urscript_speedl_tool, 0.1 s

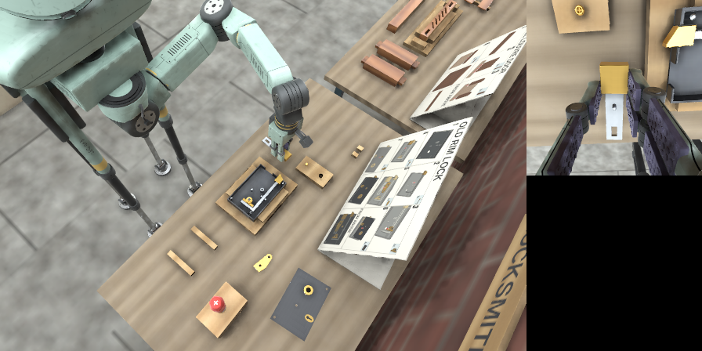R 80 867 509, 0 100 0, -69 0 -73, 26. Base. Camera 930, 2 90 44, 100 -3 0

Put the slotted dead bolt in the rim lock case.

speedl(in_tool([-0.014, 0.099, -0.017, 0.01, -0.01, -1.79]), a=5)
rq_move(255)
set_base([0.000, 0.000, 0.00])
